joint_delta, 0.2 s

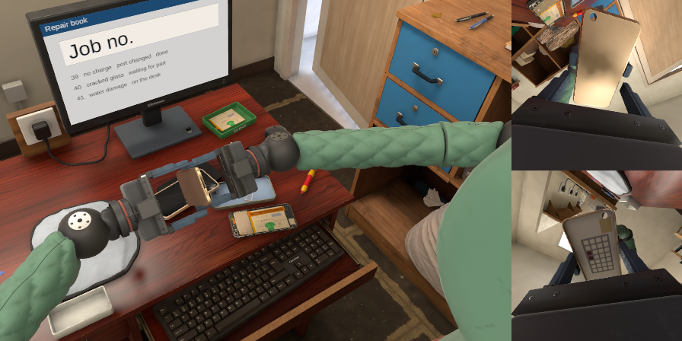R joints 51 50 -75 108 164 -34 31, 675 -38 142, 0 100 1, -71 1 -70, 76. L joints 41 44 -61 112 139 -32 -128, 653 -20 164, 0 -100 0, 71 0 71, 92. Torso joints 657. Base. Camera 95 211 824, 58 -40 -71, -53 -85 4

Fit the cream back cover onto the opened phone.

R500500500500500500500497 L500500500500500500500498 B500500500
